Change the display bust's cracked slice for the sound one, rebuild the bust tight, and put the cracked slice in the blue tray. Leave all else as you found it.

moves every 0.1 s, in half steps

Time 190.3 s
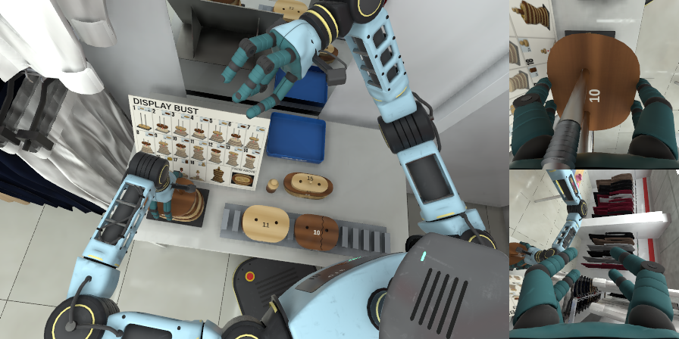C569 R507589314427528438472405489044t519470631i519530631m481530631r481470631e596627323 L459706304500600500486500401112t519564631i519434630m481434630r481565631e444642229

Lt500504499i500496499m500496499r500504499
Lt500510495i500491495m500491495r500509495
L504500497500500500500t500515490i500486491m500486491r500514491
Lt500511493i500490493m500490493r500511493
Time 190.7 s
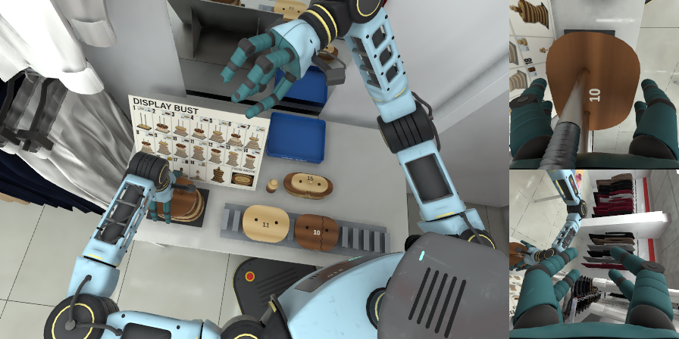C569 R506589314427528438472405489044t519470631i519530631m481530631r481470631e596627323 L459706304500600499486499401112t519575626i519426626m481426626r481573627e444642229

hold
hold
L503498499
R505478487502504501500 L503478499
R509438468503510504500 L503446499
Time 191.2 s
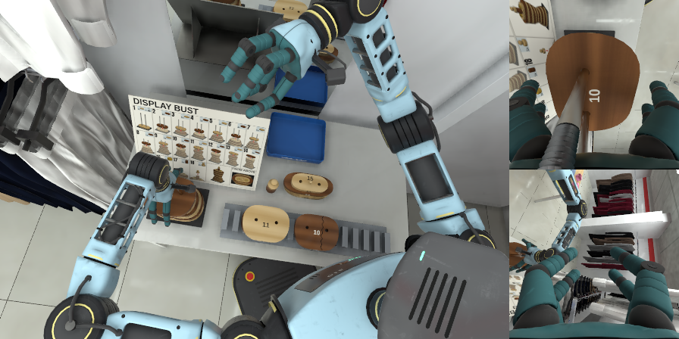C569 R506589314427528438472405489044t519470631i519530631m481530631r481470631e596627323 L459706304500600499486499401112t519580622i519420622m481420622r481579623e444642229

R510398449505516507500 L515420497
R514378434507520508500e512424479 L539410492
R514370425506522510500 L571428484
R516372422506526510500 L601456478e503484515
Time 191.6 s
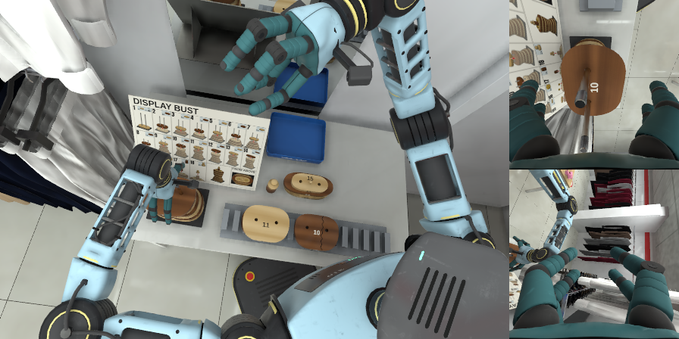C569 R507572305420528447474404489044t519470631i519530631m481530631r481470631e598616320 L464693303500600500486500401112t519580623i519420622m481420622r481580623e444639229

R513394432504522509500 L621488476e503490523
R511434456 L631512474e505498532
L632532473e507506541
R503490495 L629546473501498498500e510512547
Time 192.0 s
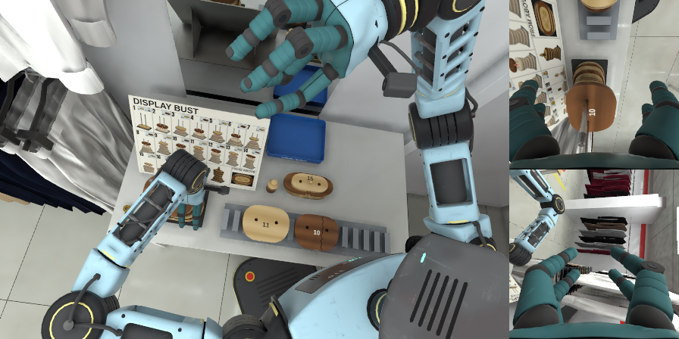C569 R509559297415526455476403489044t519470631i519530631m481530631r481470631e599607317 L483693299499600500486499401112t519580623i519420622m481420622r481580623e445638233

L626558474e515516556
L625566473
R505498496 L626568471
L624570470
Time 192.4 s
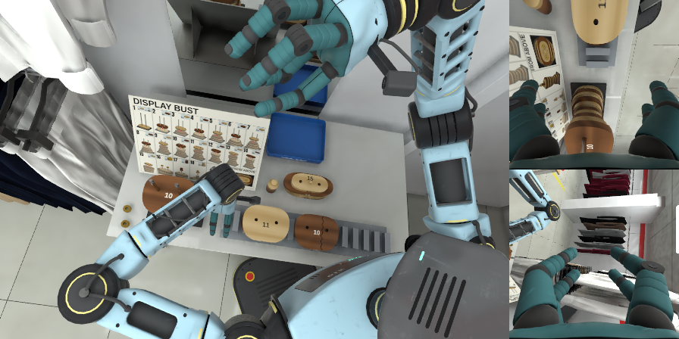C569 R508558297414526455477403490044t519470631i519530631m481530631r481470631e599607316 L502703295499600500487500401112t519580623i519420622m481420622r481580623e448641243

L623570472
L623570472
L625570473e557544587
L625570473e568544588
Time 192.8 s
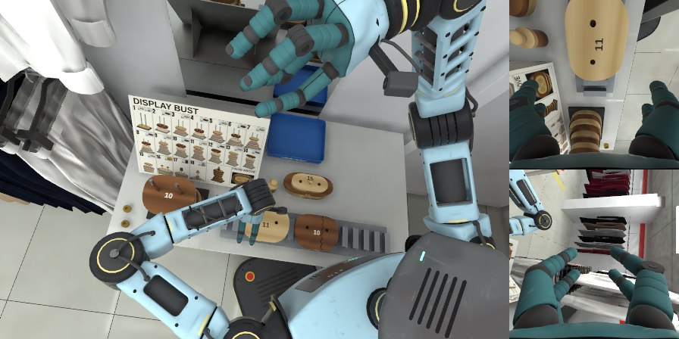C569 R509558297414526455477403489044t519470631i519530631m481530631r481470631e599607316 L521714291499600500487500401112t519580623i519420622m481420622r481580623e455647257

L605558476
L569536483
hold
L512506495
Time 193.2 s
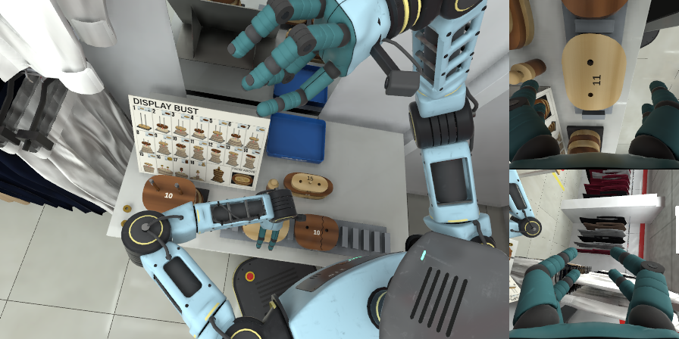C569 R509558297414525455477403490044t519470631i519530631m481530631r481470631e599607316 L534722289499600500487500401112t519580623i519420622m481420622r481580623e463652266

hold
hold
L501500498501500498500
hold
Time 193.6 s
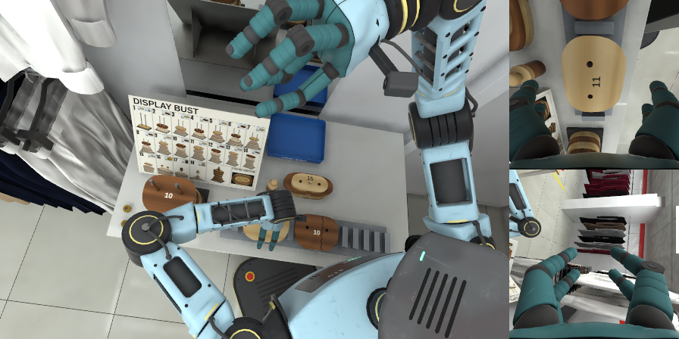C569 R509558297414525455477403490044t519470631i519530631m481530631r481470631e599607316 L534722289500600500487500401112t519580623i519420622m481420622r481580623e463652266

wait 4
R501500498 L500500500
hold
hold
L501500498
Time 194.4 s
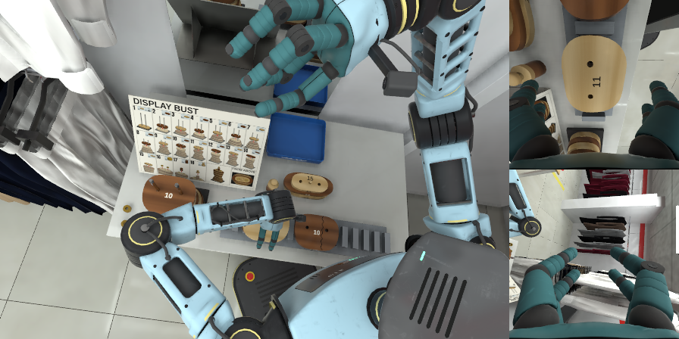C569 R508558297414525455477403490044t519470631i519530631m481530631r481470631e599607316 L534722289500600500487500401112t519580623i519420622m481420622r481580623e463652266

R502500497
hold
L501502498t500499500i500501501m500501501
L501516498
L503530499
L503544499
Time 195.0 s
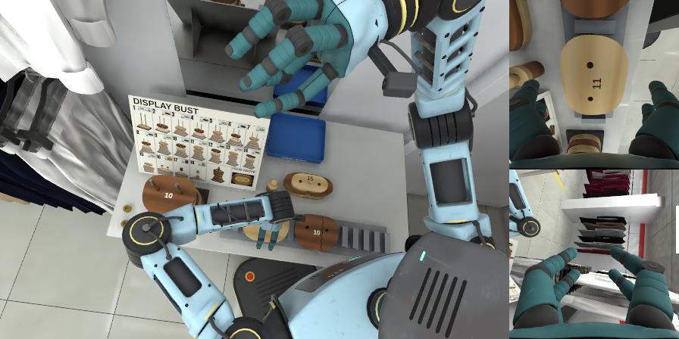C569 R508558297414525455477403490044t519470631i519530631m481530631r481470631e599607316 L534725289500600500487500401112t519579623i519421623m481421623r481580623e463654266

L503550499
L503550499500500500500
L501546498
L502530497
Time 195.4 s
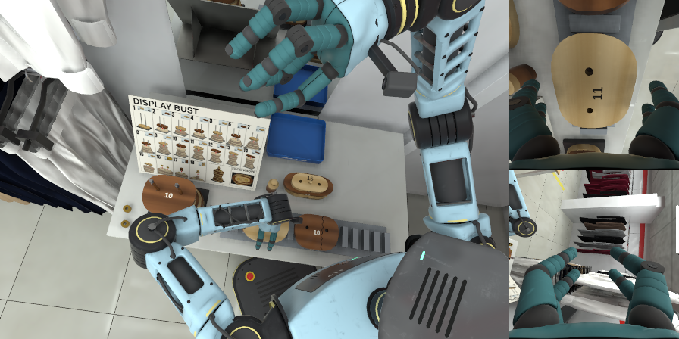C569 R508558297414525455477403490044t519470631i519530631m481530631r481470631e599607316 L534733289500600500487500401112t519579623i519421623m481421623r481580623e465658266

L501516498500500500500
hold
hold
hold
Lt500495503i500507504m500506504r500493504
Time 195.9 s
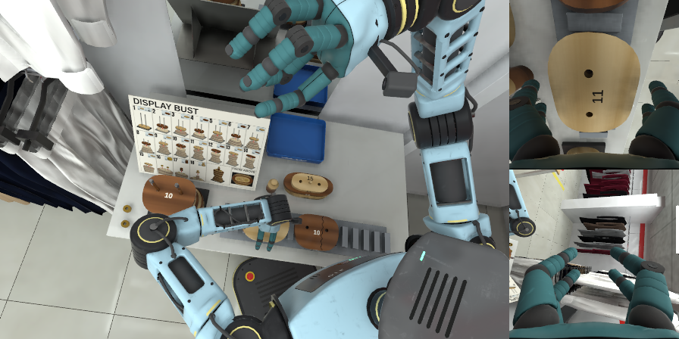C569 R508558297414525455477403490044t519470631i519530631m481530631r481470631e599607316 L534734289500600500487500401112t519579623i519421623m481421623r481579623e465659266

Lt500489507i500513508m500512508r500487508
Lm500512508
Lt500490506i500511505m500513505r500489505
Lt500490503i500510502m500508502r500489502
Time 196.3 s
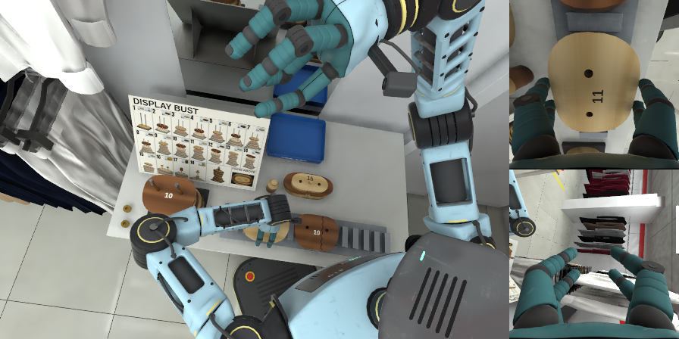C569 R508558297414525455477403490044t519470631i519530631m481530631r481470631e599607316 L534734289500600500487500401112t519567630i519434631m481434631r481567630e465659266

Lt500491502i500504501r500496501
Lt500497502i500509503m500509503r500490503
Lt500489504i500525505m500526505r500476505
Lt500479506i500540505m500540505r500462505
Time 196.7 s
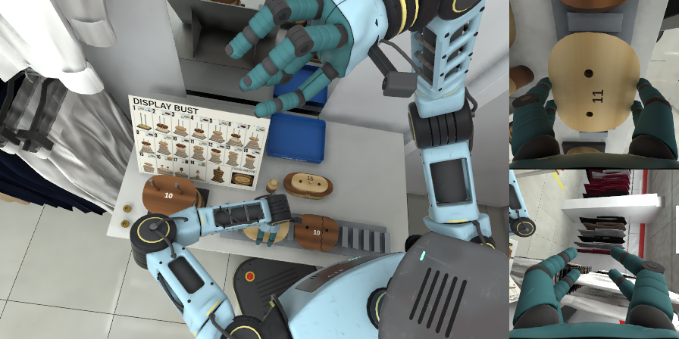C569 R508558297414525455477403490044t519470631i519530631m481530631r481470631e599607316 L534734289500600500487500401112t519565631i519437631m481436631r481564631e465659266

Lt500475505i500543503m500542503r500458503
Li500541503m500541503
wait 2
L502486497
L499466497
L493434501
L482408504e478450490
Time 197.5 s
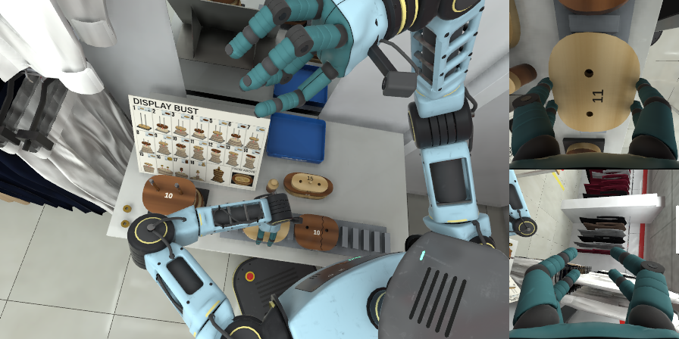C569 R508558297414525455477403490044t519470631i519530631m481530631r481470631e599607316 L534730289500600500487500401111t519564631i519437631m481436631r481564631e464657265

L462394506e465438476
L446390511e455436461
L435392514e454442451
L430394514e455446445
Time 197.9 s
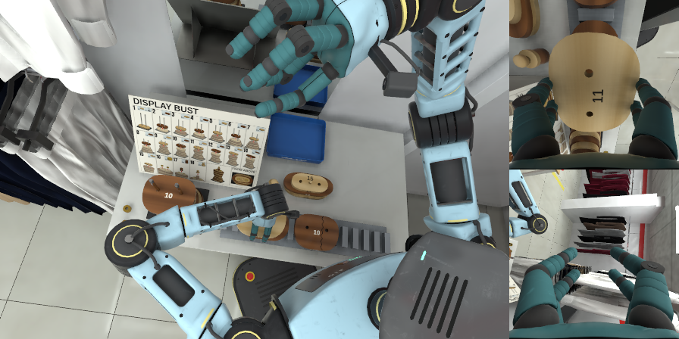C569 R508558297414525455477403490044t519470631i519530631m481530631r481470631e599607317 L527713290500600500487500401111t519564631i519437631m481437631r481564631e457647260

L429394513e461446446
L428394515
L429394516
L429394516
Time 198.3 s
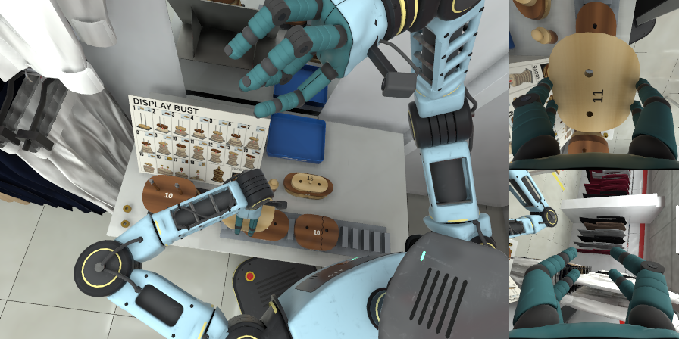C569 R508558297414525455477403490044t519470631i519530631m481530631r481470631e599607317 L515696293501600500487500401111t519564631i519437631m481437631r481564631e451639251

L428394515
L425396516t500477504i500542503m500542503
L418404516
L410416518
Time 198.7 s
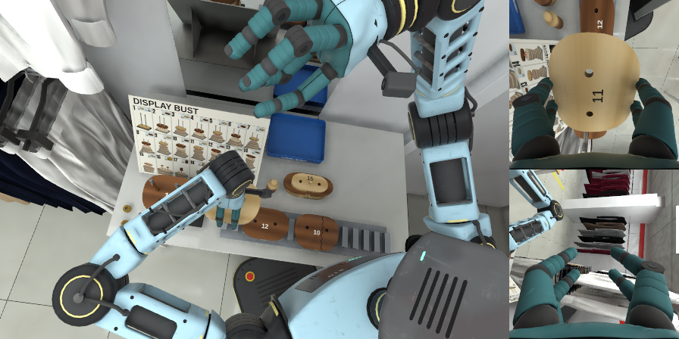C569 R508558297414525455477403490044t519470631i519530631m481530631r481470631e599607317 L503680295501600500487500401111t519564631i519437631m481437631r481564631e448634243

L399432522
L389450523499502502500
L382470526
L378484526e492500468
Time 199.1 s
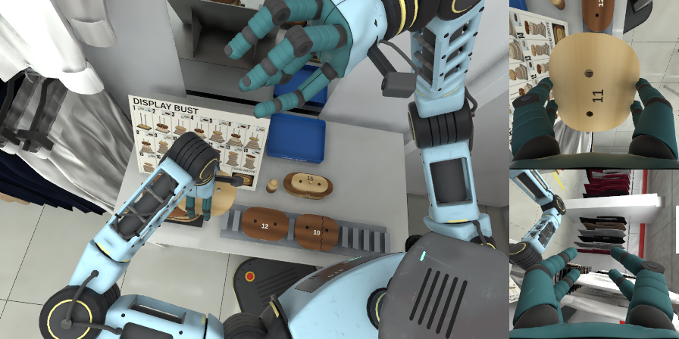C569 R508558297414525455477403490044t519470631i519530631m481530631r481470631e599607317 L486671299501600500486500401111t519564631i519437631m481437631r481564631e446633236

L376492525e494502474
L379500524e496502479
L395522520
L416542515
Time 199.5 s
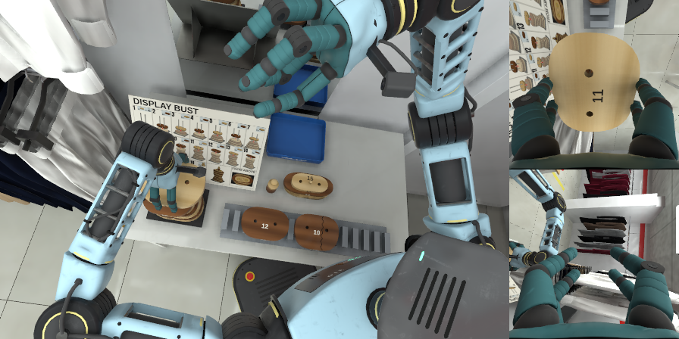C569 R508558297414525455477403490044t519470631i519530631m481530631r481470631e599607317 L466671303501600499486500401111t519564631i519437631m481437631r481564631e445633232

L447546509
L473536503
L492520502
hold
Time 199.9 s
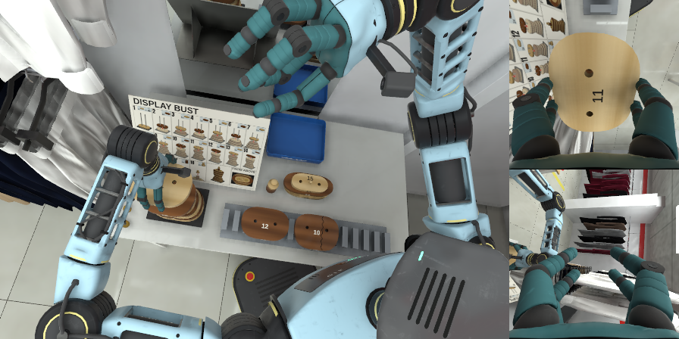C569 R508558297414525455477403490044t519470631i519530631m481530631r481470631e599607317 L459678305501600499486500401111t519564631i519437631m481437631r481564631e445635231

hold
hold
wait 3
L505496498
Lt500478505m500543503r500458503
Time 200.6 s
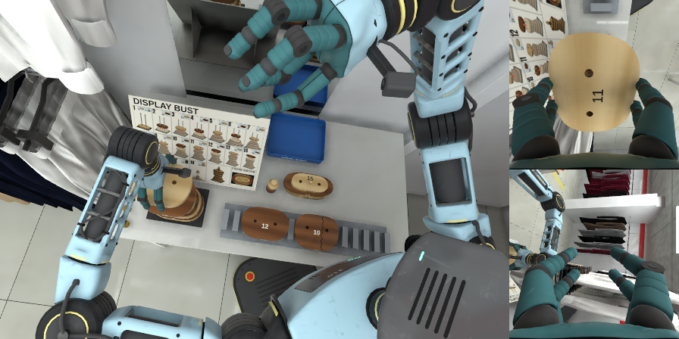C569 R508558297414525455477403490044t519470631i519530631m481530631r481470631e599607317 L459678305500600500486500401111t519564631i519437631m481437631r481564631e445636231

hold
hold
hold
L504502497
L504506497499500502500
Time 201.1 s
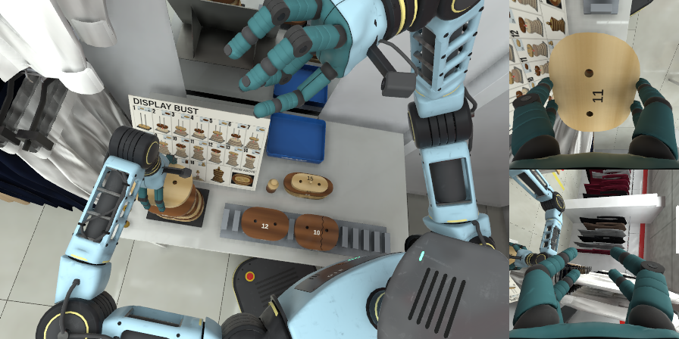C569 R508558297414525455477403490044t519470631i519530631m481530631r481470631e599607317 L460678305500600500486500401111t519564631i519437631m481437631r481564631e445636231

L504510497
L503510499499502502500
L503508499
hold
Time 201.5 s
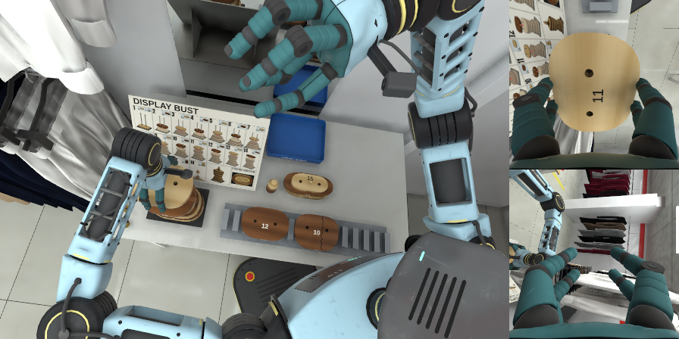C569 R508558297414525455477403490044t519470631i519530631m481530631r481470631e599607317 L460680305500600499485499401111t519564631i519437631m481437631r481564631e445636231

hold
hold
hold
L504522497
L504546497
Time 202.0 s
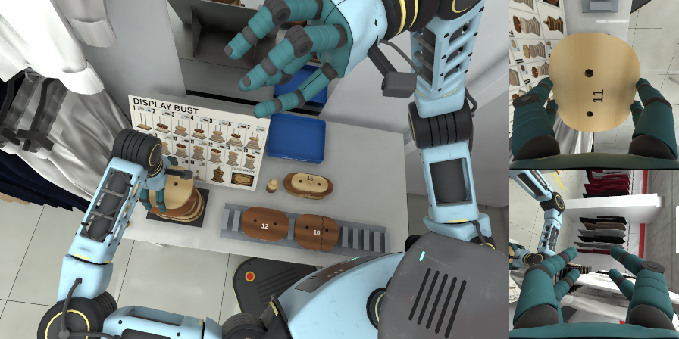C569 R508558297414525455477403490044t519470631i519530631m481530631r481470631e599607316 L460682305499600499485499401111t519564631i519437631m481437631r481564631e445636231

L502568497
L501574498
L501578498
L504574497
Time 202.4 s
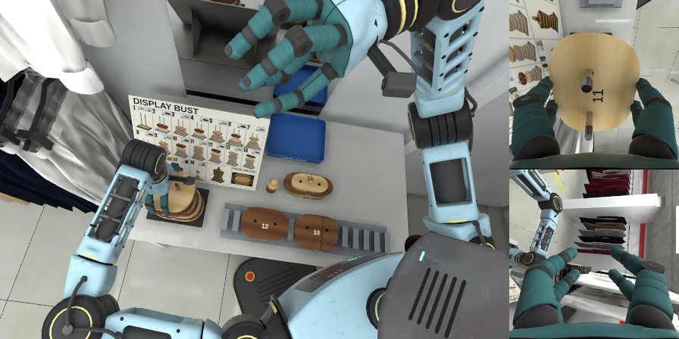C569 R508558297414525455477403489044t519470631i519530631m481530631r481470631e599607316 L460694305499600499485499401111t519564631i519437631m481437631r481564631e444640230

L504560497
L503542499
L504524497
Lt500479505
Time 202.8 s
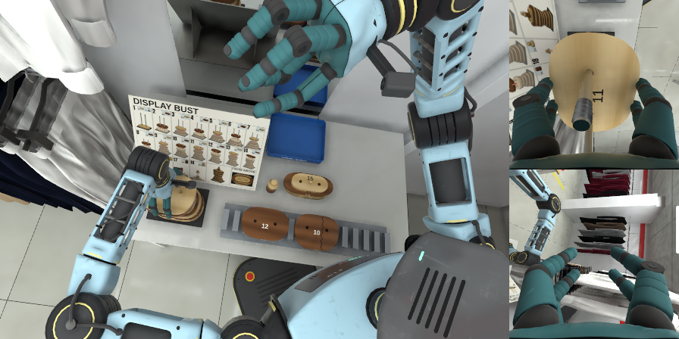C569 R508558297414526455477403489044t519470631i519530631m481530631r481470631e599607316 L460702305500600499485499401111t519564631i519437631m481437631r481564631e444642230

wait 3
L501500498t500490503i500521504m500522504r500479504
Lt500499500i500499500m500499500r500499500
Lt500502499i500498500m500498500r500502500
R504498497 Lt500504498i500496499m500496499r500504499
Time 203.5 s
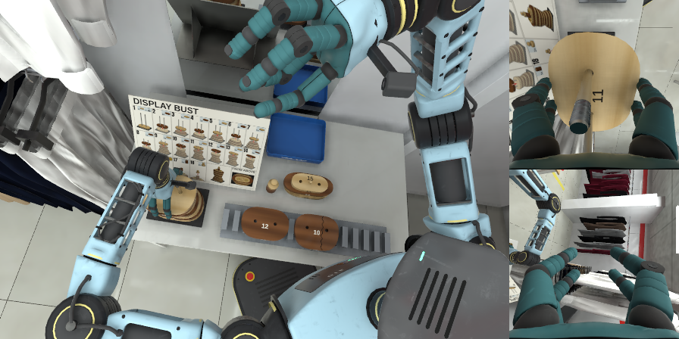C569 R508558297414525455477403490044t519470631i519530631m481530631r481470631e599607317 L460702305500600499485499401112t519566631i519434630m481434630r481565630e444642230

Lt500510494i500490495m500490495r500511495
Lt500514492i500484491m500485491r500514492
Lt500510494i500488493m500489493r500511493
Li500494496r500506496
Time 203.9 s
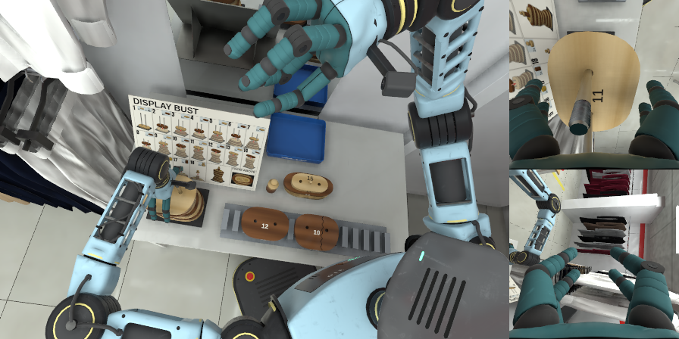C569 R508558297414525455477403490044t519470631i519530631m481530631r481470631e599607316 L459702305500600499485499401112t519578623i519422624m481422624r481578624e444642230

hold
hold
L503488499
L503468499e498486503
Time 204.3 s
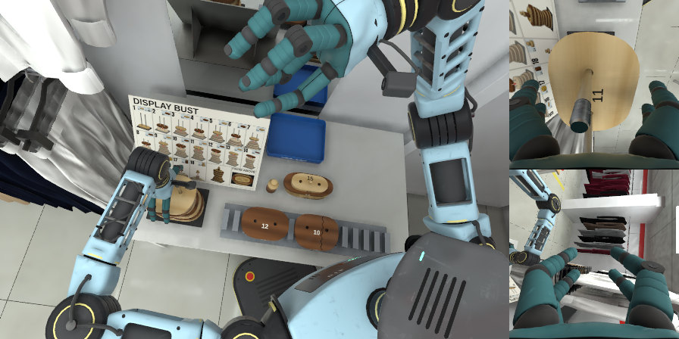C569 R508558297414525455477403490044t519470631i519530631m481530631r481470631e599607316 L460701305499600499485499401112t519580623i519420623m481420623r481579623e444642230

L516448495e501480503
L539432492
L572440485
L603462479
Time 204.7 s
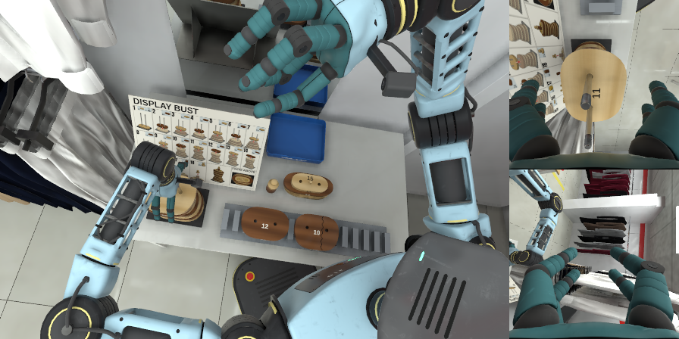C569 R508558297414525455477403489044t519470631i519530631m481530631r481470631e599607317 L466692303499600499485499401112t519580623i519420623m481420622r481579623e444639230

L623492472500498500500
L633516471
L633538471
L627554472e511512550
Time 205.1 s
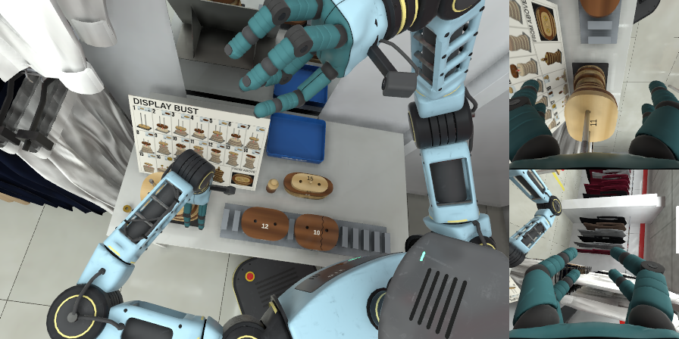C569 R508558297414525455477403489044t519470631i519530631m481530631r481470631e599607316 L486695299498600500486499401112t519580623i519420623m481420622r481579623e445640234

L625566473
L621574471
L621578471500500496500
L620578473
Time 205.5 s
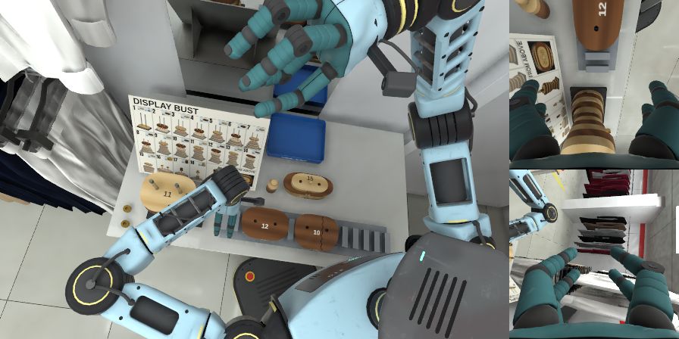C569 R508558297414526455477403489044t519470631i519530631m481530631r481470631e599607316 L505707295499600499486499401112t519580623i519420623m481420622r481579623e448643244

L620578473502500497500
L620578473
L620578473e558550580
L620578473e566554578
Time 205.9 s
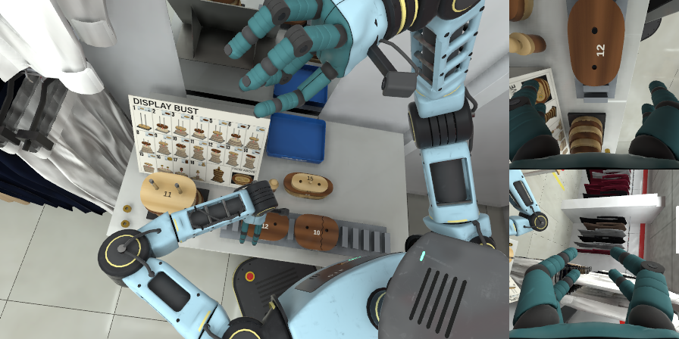C569 R508558297414526455477403489044t519470631i519530631m481530631r481470631e599607316 L523719292499600500487499401112t519580623i519420623m481420622r481579623e456651257

L602564477e561546564
L569542483e540532538
hold
hold
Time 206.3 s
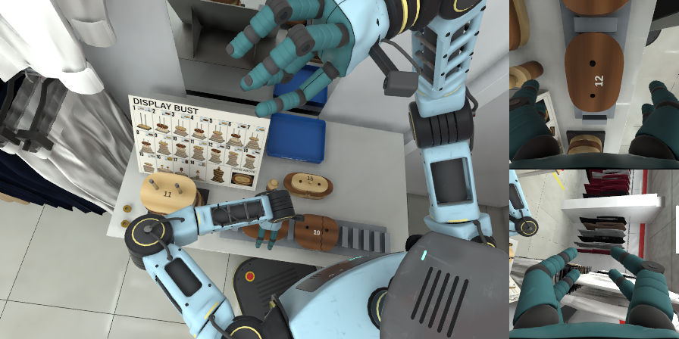C569 R509558297414525455477403490044t519470631i519530631m481530631r481470631e599607316 L534726289499600500486500401112t519580623i519420623m481420622r481579623e464657265

L502502497501500498500
hold
hold
hold
L503516499t500495503i500505503m500504503r500495503
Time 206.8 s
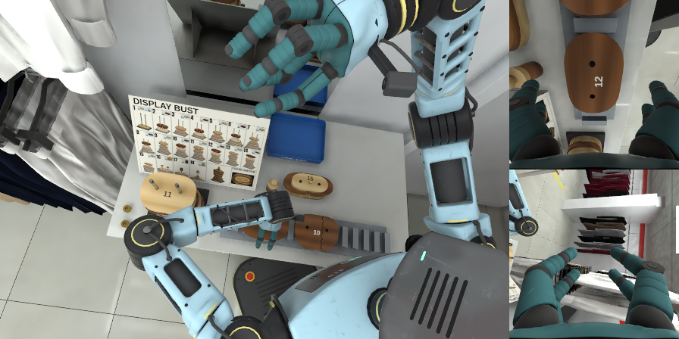C569 R508558297414525455477403490044t519470631i519530631m481530631r481470631e599607317 L534726289500600500486500401112t519580623i519420623m481420622r481579623e463657265

L503532499500498500500
L503546499t500496503i500505503m500505503
L503550499t500496502i500507504m500507504r500493504
L503550499t500499501i500501501m500502501r500499501
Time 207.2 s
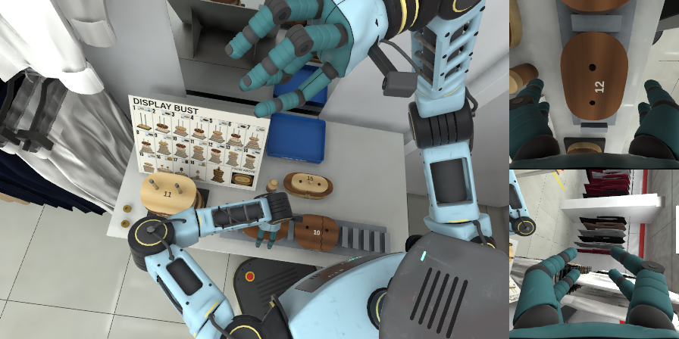C569 R508558297414525455477403490044t519470631i519530631m481530631r481470631e599607316 L534732289500600500487500401112t519574626i519426626m481426626r481574626e464660265

L501544498t500493503i500511505m500512505r500489505
L501530498t500501500i500498499m500499499r500502499
Lm500497499
hold
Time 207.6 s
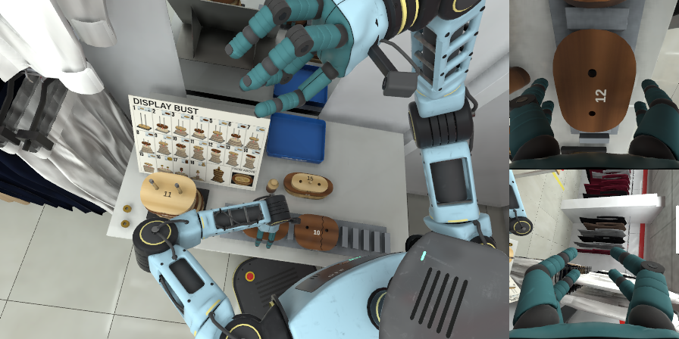C569 R508558297414525455477403490044t519470631i519530631m481530631r481470631e599607316 L534738289500600500487500401112t519573627i519428628m481429627r481572627e465663264

Lm500497499
L501500498
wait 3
L501500498
hold
hold
Lt500487505i500511505m500512505r500489505
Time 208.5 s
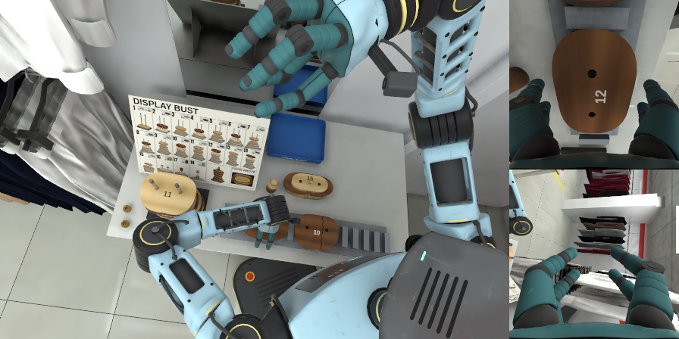C569 R508558297414525455477403490044t519470631i519530631m481530631r481470631e599607317 L534738289500600500487500401112t519574627i519426626m481426627r481574626e465663264

hold
Li500511504m500511504r500490504
Lt500493501i500509502m500508502r500491502
Lt500495500m500506501r500493501
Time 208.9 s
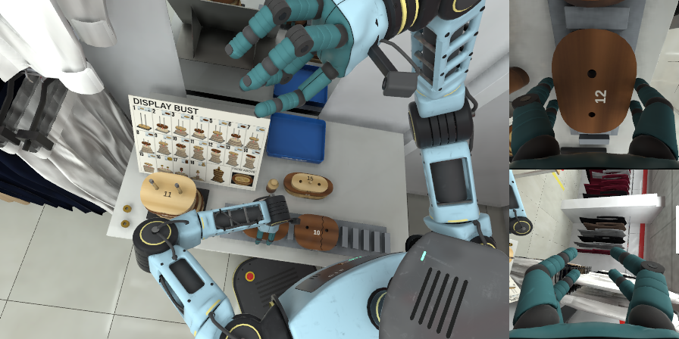C569 R508558297414525455477403490044t519470631i519530631m481530631r481470631e599607317 L534738289500600500487500401106t519560631i519439631m481439631r481562631e465663264

Lt500499500i500505500m500505500r500494500
Li500501500m500501500r500499500
Lt500490502i500514503m500514503r500487503
Lt500480503i500528504m500528504r500472504
Lt500473502i500539502m500539502r500460502
hold
Lr500462501
Li500539501
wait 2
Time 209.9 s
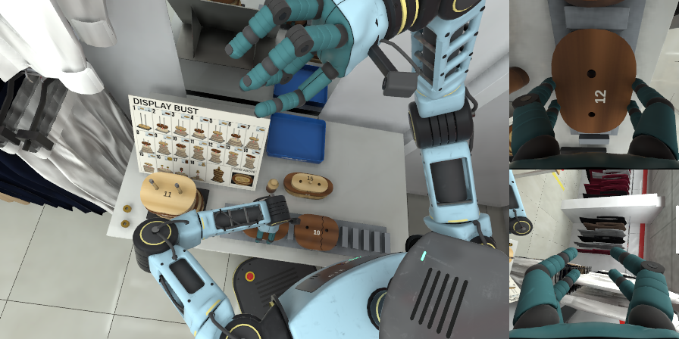C569 R508558297414525455477403490044t519470631i519530631m481530631r481470631e599607317 L534738289500600500487500401100t519558631i519441631m481441632r481558632e465663264

L501484498
L498466499
L493434501e484464500
L485410503e475450495
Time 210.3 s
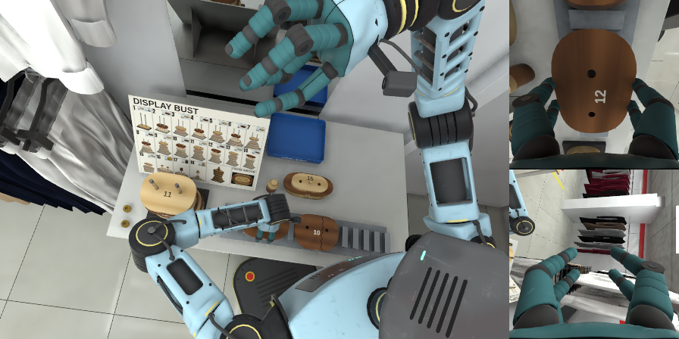C569 R508558297414525455477403490044t519470631i519530631m481530631r481470631e599607316 L533732290500600500487500401100t519558631i519441631m481441632r481558632e464661264

L469398506
L454396509
L443398512
L439398512
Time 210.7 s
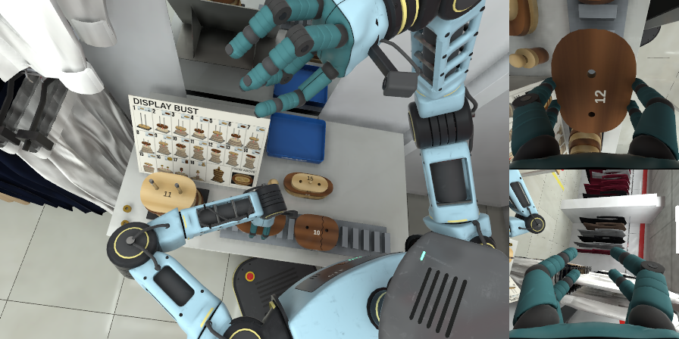C569 R508558297414525455477403490044t519470631i519530631m481530631r481470631e599607316 L526716291500600500487501401100t519557631i519441631m481441632r481558632e458652260

L436398512
L436398512
L436398512
L438398513e475452459
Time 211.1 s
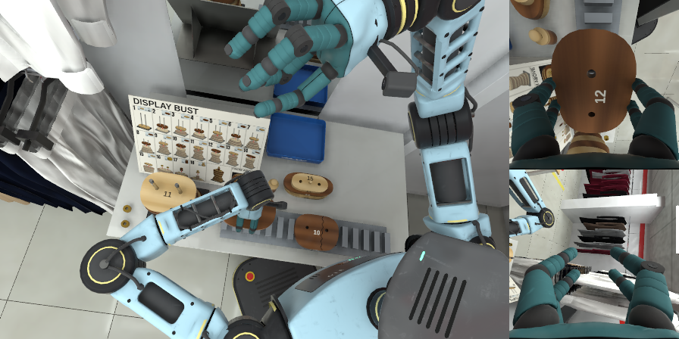C569 R508558297414525455477403490044t519470631i519530631m481530631r481470631e599607316 L516700293501600500487501401100t519557631i519441631m481441632r481558632e452644252

L438398513e481450460
L435398514
L433400513
L430402514
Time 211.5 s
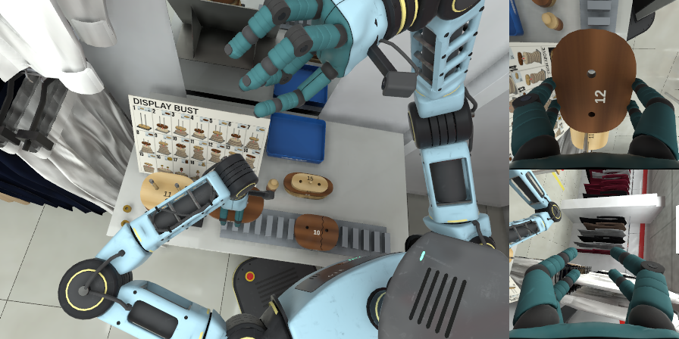C569 R508558297414525455477403490044t519470631i519530631m481530631r481470631e599607316 L505684296501600500487500401100t519557631i519441631m481441632r481558632e449637245

L422412516499502502500
L412424518
L402444521
L394460521501500503500
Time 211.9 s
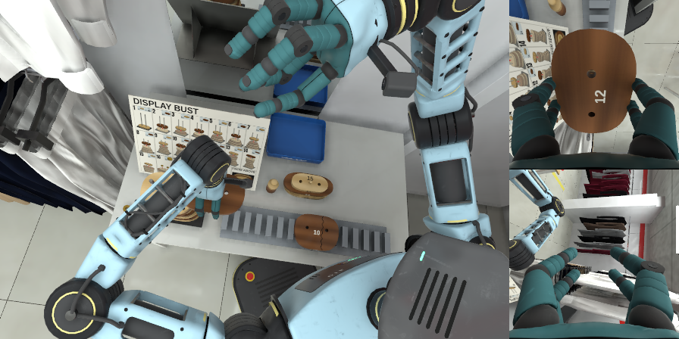C569 R508558297414525455477403490044t519470631i519530631m481530631r481470631e599607316 L491673299501600500486500401100t519557631i519441631m481441632r481558632e447634239

L389476523
L384488523
L383494524
L386502524
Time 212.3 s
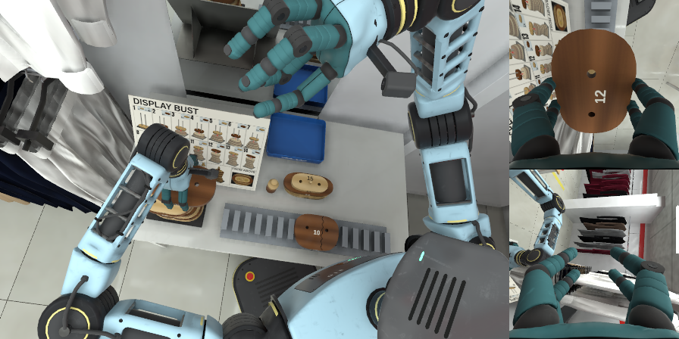C569 R508558297414525455477403490044t519470631i519530631m481530631r481470631e599607316 L472671303501600500486500401100t519557631i519441631m481441632r481558632e445634234

L402522519
L423542515500500504500e498508492
L454546509
L477536503
